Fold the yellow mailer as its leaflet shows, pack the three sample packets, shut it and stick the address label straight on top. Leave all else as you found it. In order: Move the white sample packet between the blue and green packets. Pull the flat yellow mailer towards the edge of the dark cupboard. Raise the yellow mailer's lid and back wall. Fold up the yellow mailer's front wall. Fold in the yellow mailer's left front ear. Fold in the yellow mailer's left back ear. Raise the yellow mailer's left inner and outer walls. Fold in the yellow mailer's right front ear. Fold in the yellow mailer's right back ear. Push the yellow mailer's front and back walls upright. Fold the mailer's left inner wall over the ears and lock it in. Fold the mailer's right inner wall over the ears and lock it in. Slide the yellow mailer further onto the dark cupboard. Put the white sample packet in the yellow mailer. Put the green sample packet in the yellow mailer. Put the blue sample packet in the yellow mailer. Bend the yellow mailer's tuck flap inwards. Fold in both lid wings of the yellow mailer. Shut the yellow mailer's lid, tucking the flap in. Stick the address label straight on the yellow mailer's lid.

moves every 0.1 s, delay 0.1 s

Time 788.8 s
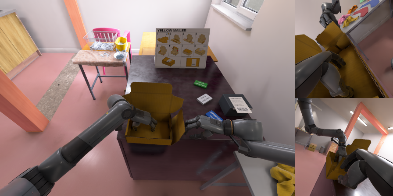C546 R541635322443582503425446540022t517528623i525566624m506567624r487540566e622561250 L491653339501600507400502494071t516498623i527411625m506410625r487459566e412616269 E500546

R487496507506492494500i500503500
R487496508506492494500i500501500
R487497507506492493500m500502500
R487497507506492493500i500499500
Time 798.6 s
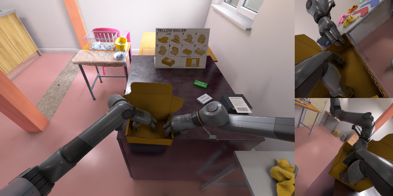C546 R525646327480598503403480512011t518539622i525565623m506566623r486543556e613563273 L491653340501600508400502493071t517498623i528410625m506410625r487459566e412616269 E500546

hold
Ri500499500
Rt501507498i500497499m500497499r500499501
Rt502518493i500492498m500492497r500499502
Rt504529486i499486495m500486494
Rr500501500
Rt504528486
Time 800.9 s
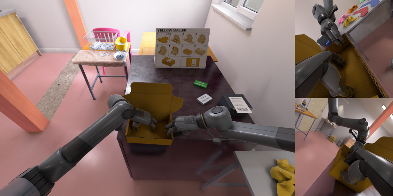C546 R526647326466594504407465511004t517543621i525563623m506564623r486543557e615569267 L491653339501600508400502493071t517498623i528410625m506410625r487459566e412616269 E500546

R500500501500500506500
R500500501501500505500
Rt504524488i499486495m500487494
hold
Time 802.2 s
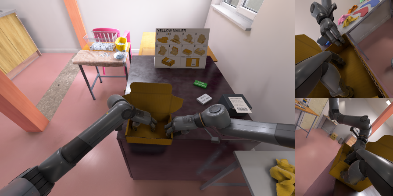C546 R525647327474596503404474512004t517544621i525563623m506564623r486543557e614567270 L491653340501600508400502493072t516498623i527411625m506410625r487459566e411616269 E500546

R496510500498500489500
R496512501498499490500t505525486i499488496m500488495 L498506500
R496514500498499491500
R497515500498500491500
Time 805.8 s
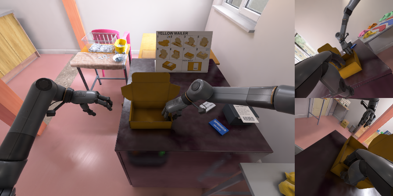C546 R527647349503600499400503505004t517542621i525562623m506563622r486543557e598558289 L441625346537593507409538482072t517497623i528409625m506409625r487459567e394611253 E500546

B529500501
B513500500
hold
hold
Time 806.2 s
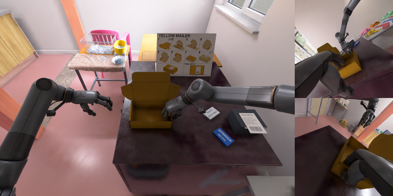C546 R527647349503600499400503505004t517542621i525562623m506563622r486543557e598558291 L441625346537593507409538482072t517497623i528409625m506409625r487459567e395611256 E500546

R500498498t502515494i499493498m500493498 B501500500
R500499501500500500500t500501500i500499500m500499500
Rt500499500i500501500m500501500
Rt500499500i500501500m500502500
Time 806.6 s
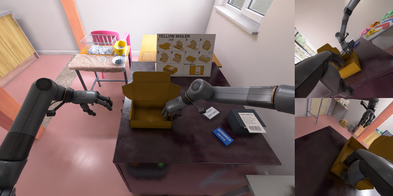C546 R528646349503600499400503505006t517540622i525563624m506563622r486543557e598558292 L441625346537593507409538482072t517497623i528409625m506409625r487459567e395611256 E500546

Rt500499499i500502500m500502500
Rt500498499i500503500m500503500
Rt500486501i501510500m500509501r500499503
Rt500478502i501515501m500515502r500499505
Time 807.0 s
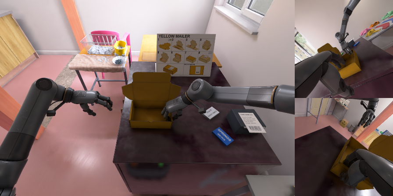C546 R528646350503600500400503505012t517538621i525566624m506567622r486542557e598558293 L441625346537593507409538482072t517497623i528409625m506409625r487459567e395611257 E500546

Rt500476502i502518501m500519502r500499505
Rt500478501i502518500m500520501r500499505
Rt500481500i502516500m500517500r500499505
Rt500487500i501509500m500510500
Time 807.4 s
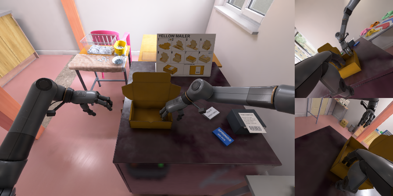C546 R528646350503600499400503505063t517510623i527589625m506590625r487541564e598558292 L441625346537593507409538482072t517497623i528409625m506409625r487459567e395611257 E500546

Ri500502500m500503500
Rm500498500r500500501
Rm500497500
hold
R500499500500500504500
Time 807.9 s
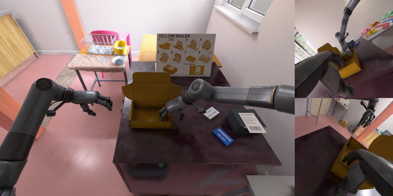C546 R528646350503600499400503505078t517500623i528593625m506594624r487540566e598558292 L441625346537593507409538482072t517497623i528409625m506409625r487459567e395611257 E500546

R500497500501501511500
R502493501502502514500
R502487500501501510500
R500480500
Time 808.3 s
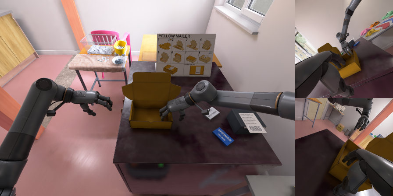C546 R527645350490599501401490506077t517500623i528593625m506594624r487540567e602562288 L441625346537593507409538482072t517497623i528409625m506409625r487459567e395611257 E500546

R498474500500500501500
R505472501500502500500
R519475501500505500500
R532478501500507500500
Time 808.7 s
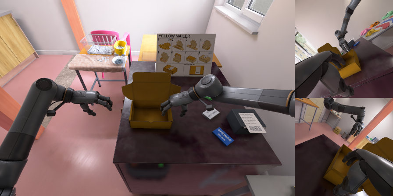C546 R528634350486599501401486507077t517500623i528593625m506594624r487540567e605557285 L441625346537593507409538482072t517497623i528409625m506409625r487459567e395611257 E500546

R539480501500508501500
R541482501500509501500
R541485501500511501500
R542488501500513502500
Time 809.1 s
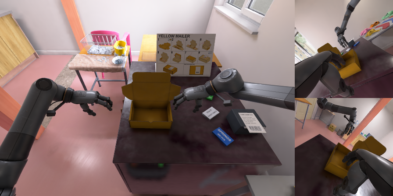C546 R544625351486599504403485519077t517500623i528593625m506594624r487540567e612551275 L441625346537593507409538482072t517497623i528409625m506409625r487459567e394611257 E500546

R544491500501514502500
R546494499501515503500
R545495499501516503500
R536497500501513502500
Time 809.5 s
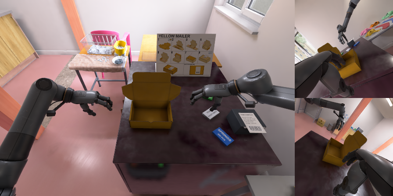C546 R563621351483598508410481539077t517500623i528593625m506594624r487540567e618547263 L441625346537593507409538482072t517497623i528409625m506409625r487459567e395611257 E500546

R518498500501506501500
R504500500500502500500
hold
hold
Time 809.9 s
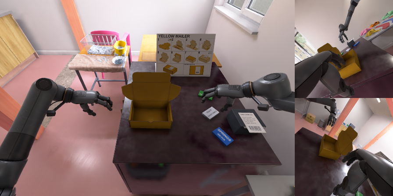C546 R573620351482598511416479550077t517500623i528593625m506594624r487540567e619546257 L441625346537593507409538482072t517497623i528409625m506409625r487459567e394611257 E500546

hold
hold
R499501499
hold
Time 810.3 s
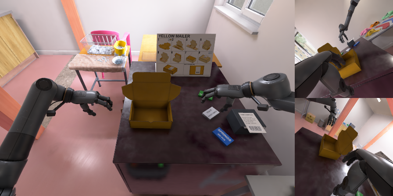C546 R573620351482598511416479550077t517500623i528593625m506594624r487540567e619546257 L441625346537593507409538482072t517497623i528409625m506409625r487459567e394611257 E500546

hold
hold
R500500500
R498500503502500500500
R493499510506499501500
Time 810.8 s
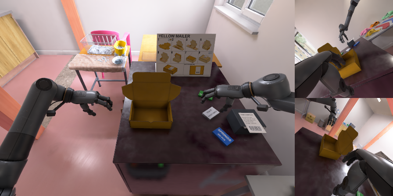C546 R573620350482598511416479550077t517500623i528593625m506594624r487540567e619546257 L441625346537593507409538482072t517497623i528409625m506409625r487459567e395611257 E500546

R488497519510499501500
R484495527513500501500
R480494533517501501500
R478492538520502500500
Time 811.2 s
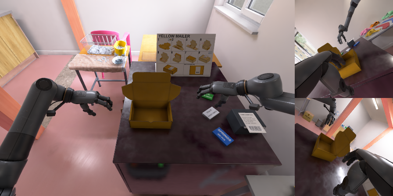C546 R568619359481595524416472546077t517500623i528593625m506594624r487540567e619549260 L441625346537593507409538482072t517497623i528409625m506409625r487459567e394611257 E500546

R480492541520504500500
R484493542520507499500e494527513
R489497540519511497500e494531510 Le500500500
R497502536516514496500e493537507
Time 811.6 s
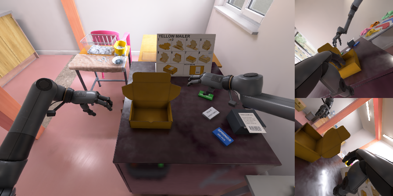C546 R559616377483584551418459540077t517500623i528593625m506594624r487540567e617560266 L441625346537593507409538482072t517497623i528409625m506409625r487459567e395611256 E500546

R506510530510516494500
R514518522504517492500e490543499
R520529511499516491500e488548494
R524539498492514491500e487546490
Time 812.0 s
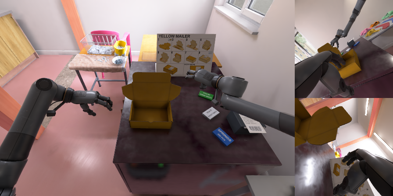C546 R562619391504576565425459552077t517500623i528593625m506594624r487540567e613575268 L441625346537593507409538482072t517497623i528409625m506409625r487459567e395611257 E500546

R531542488485513494500e488540487
R538534480480513499500e492528485
R541519474477514505500e498514486
R535507471477512509500e502505488
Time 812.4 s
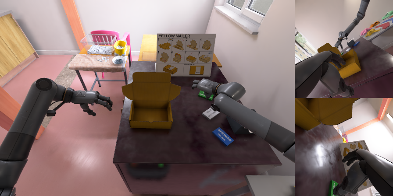C546 R576636387521586546435477572077t517500623i528593625m506594624r487540567e609591263 L441625346537593507409538482072t517497623i528409625m506409625r487459567e395611257 E500546

R525502470479508511500e503503490
R517499471482504510500e503501492
R510496474485501509500e503500493
R506495478488499508500e502499495
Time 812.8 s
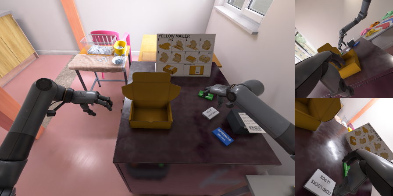C546 R587638373511598515447493584077t517500623i528593625m506594624r487540567e610593258 L441625346537593507409538482072t517497623i528409625m506409625r487459567e395611257 E500546

R503495483491499507500e502499497
R502496489494499504500e501499498
R501497495497500502500
hold
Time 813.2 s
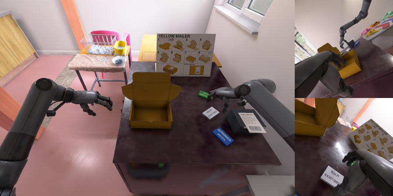C546 R588636365501600501446499584077t517500623i528593625m506594624r487540567e610593256 L441625346537593507409538482072t517497623i528409625m506409625r487459567e394611257 E500546

hold
hold
hold
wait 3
R500512500500498500500t500506500i500495500m500495500
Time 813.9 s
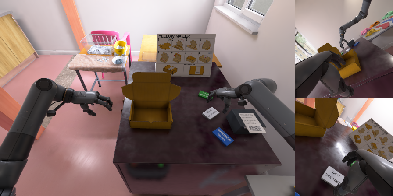C546 R588636364500600500446500584077t517500623i528593625m506594624r487540567e610593256 L441625346537593507409538482072t517497623i528409625m506409625r487459567e395611257 E500546

R500525500
R499529500500498500500t500506500i500495500m500495500
R499527500t500505500i499495500m500495500
R499525500t500505500i499495500m500495500
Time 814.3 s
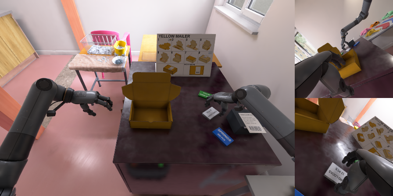C546 R588646364500600500443500582065t517506623i527588625m506588624r487540567e609596257 L441625346537593507409538482072t517497623i528409625m506409625r487459567e394611257 E500546

R500522499t500505500i500495500m500495500
R501512500t500505500i500495500m500495500
R500504500t500504500i500501500m500495500
Rt500504500i500502500m500495500
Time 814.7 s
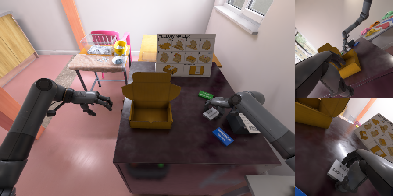C546 R588654364500600500443500582053t517512623i527582625m506582625r487540567e606599257 L441625346537593507409538482072t517497623i528409625m506409625r487459567e395611257 E500546

R500500499500499500500t500504500m500495500
Rt500503500i500497500m500499500
R500500500t500507500i500494500m500498499r500500498
Rt500510499i499493500m500496499r500500497
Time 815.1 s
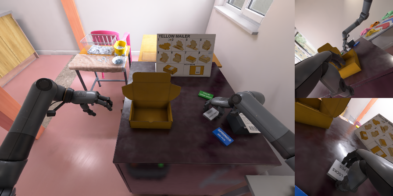C546 R588654364500600500443500582051t517513624i527582625m506580625r487540567e607599257 L441625346537593507409538482072t517497623i528409625m506409625r487459567e395611257 E500546

Rr500500497
R500498500t501510499i500495500m500493499r500500497
R499487500t501510499i500494499r500500497
R496476499500498500500r500500497
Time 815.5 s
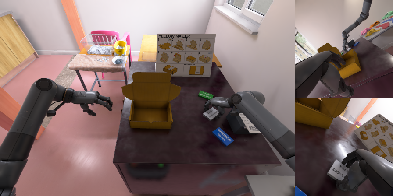C546 R588653364500600500443500582048t517515624i527580625m506580624r487540563e607598257 L441625346537593507409538482072t517497623i528409625m506409625r487459567e395611257 E500546

R487474495500493500500r500500497
R478477491500488500500
R471480490500485500500r500501497
R468481489500483500500
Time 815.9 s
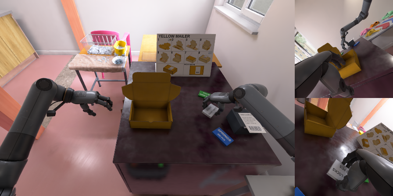C546 R581642362500600500433500574048t517514624i527579624m506579624r487541559e609595257 L441625346537593507409538482072t517497623i528409625m506409625r487459567e395611257 E500546

R467482488500482500500
R468482488500483500500t501511499r500501499
R468482488499483500500
R467482488499483501500
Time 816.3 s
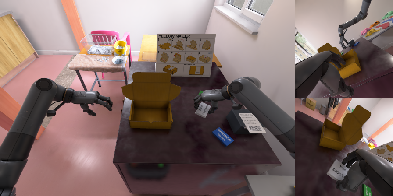C546 R567634356501600501415500553048t517514624i527579624m506579624r487542557e609594259 L441625346537593507409538482072t517497623i528409625m506409625r487459567e395611257 E500546

R464483489500483501500
R463485491500484500500
R462489494500487500500
R461493496499489501500
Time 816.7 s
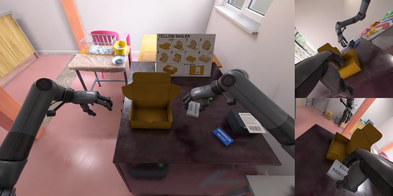C546 R551627352501600501405501531048t517514624i527579624m506579624r487542557e607593265 L441625346537593507409538482072t517497623i528409625m506409625r487459567e395611257 E500546

R460496500499492501500
R458499503500494500500
R456502504500496500500
R454504505500497501500
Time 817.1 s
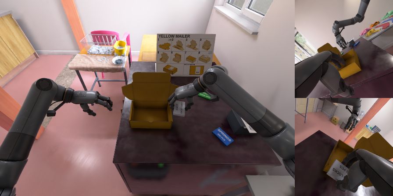C546 R532626352501600500402501519048t517514624i527579624m506579624r487542557e600595273 L441625346537593507409538482072t517497623i528409625m506409625r487459567e394611257 E500546

R453505506501497501500
R454505506501497500500
R457507506500498500500
R461510505500498500500
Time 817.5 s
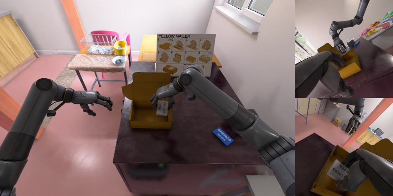C546 R512629355500600500401500515048t517514624i527579624m506579624r487542557e589597283 L441625346537593507409538482072t517497623i528409625m506409625r487459567e395611257 E500546

R473520503
R485531502501499501500
R494537500
R499537499
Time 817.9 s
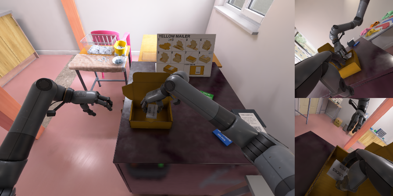C546 R502640357500600500401500513048t517514624i527579624m506579624r487542557e581600287 L441625346537593507409538482072t517497623i528409625m506409625r487459567e395611257 E500546

R501531499
R500523500
R500513500
hold
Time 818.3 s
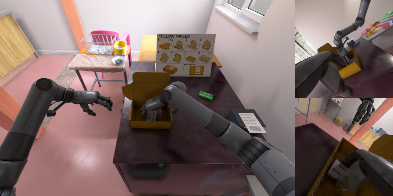C546 R501652357500600500401500513048t517514624i527579624m506579624r487542557e578604285 L441625346537593507409538482072t517497623i528409625m506409625r487459567e395611257 E500546

hold
hold
Rt500505500i500498500m500497500
Rt500501500i500499500m500499500
Rt500499500i500501500m500501500
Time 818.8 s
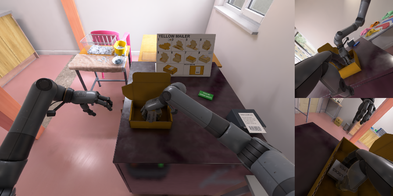C546 R501652357500600500401500513049t517514624i527579624m506579625r487542557e578604284 L441625346537593507409538482072t517497623i528409625m506409625r487459567e395611257 E500546

Rt500499500i500502500m500502500
Rt500498500i500503500m500503500
Rt500498500i500503500m500503500
Rt500492500i501508500m500508500r500499504
Rt500489500i501510500m500511500r500499505
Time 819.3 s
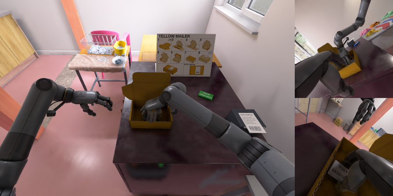C546 R501652357500600500401500513055t516511624i527583624m506583625r487542557e578604284 L441625346537593507409538482072t517497623i528409625m506409625r487459567e395611257 E500546

Rr500499505
Rr500499505
Rr500499505
hold
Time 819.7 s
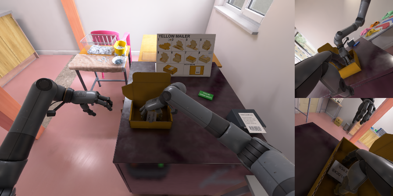C546 R501652357500600500401500513075t516501624i528592624m506593625r487541563e578604284 L441625346537593507409538482072t517497623i528409625m506409625r487459567e395611257 E500546

hold
hold
R500491500
R500475500
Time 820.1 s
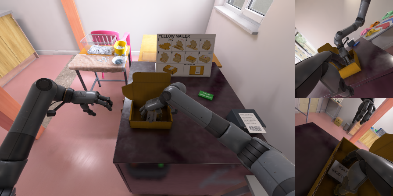C546 R501652356500600500401500513076t516500624i528592624m506593625r487540566e578604284 L441625346537593507409538482072t517497623i528409625m506409625r487459567e395611257 E500546

R501464500
R501461500
R505465499
R515472498499501499500
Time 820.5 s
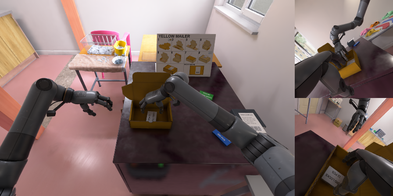C546 R502636357500600501401499513076t516500624i528592624m506593625r487540566e580601286 L441625346537593507409538482072t517497623i528409625m506409625r487459567e395611257 E500546

R527481497499502500500
R538489495500502500500
R545493494500503500500
R546494494500503500500
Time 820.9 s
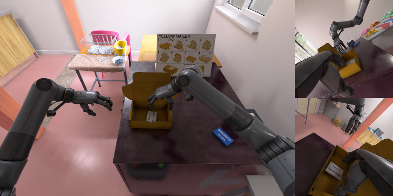C546 R515629355500600501401500516076t516500624i528592624m506593625r487540566e588598283 L441625346537593507409538482072t517497623i528409625m506409625r487459567e395611257 E500546

R545495494500503500500
R543495494499503500500
R541495495499503500500
R538496497500504499500
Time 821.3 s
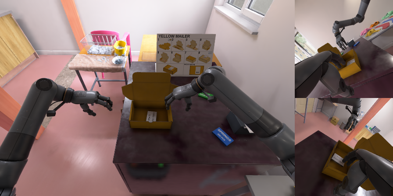C546 R535627352500600500402500521076t516500624i528592624m506593625r487540566e599596274 L441625346537593507409538482072t517497623i528409625m506409625r487459567e395611257 E500546

R534498499500507499500
R532499501499509500500
R532500503499511500500
R531502506500513500500
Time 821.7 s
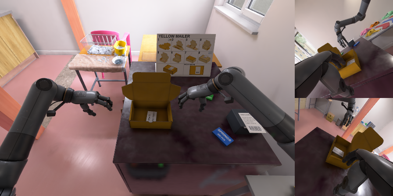C546 R550626352500600500405500532076t516500624i528592624m506593625r487540566e606593267 L441625346537593507409538482072t517497623i528409625m506409625r487459567e395611257 E500546

R528503507500514500500
R524503507500514499500
R520503508500513499500
R516503508500513500500
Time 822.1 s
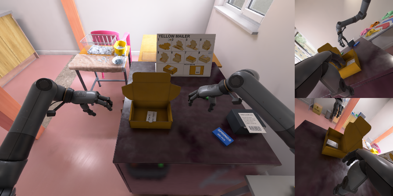C546 R562627355500600500414500551076t516500624i528592624m506593625r487540566e609592261 L441625346537593507409538482072t517497623i528409625m506409625r487459567e394611257 E500546

R515503509500513500500
R515503510500513500500
R515504511500514500500
R514504513500515499500
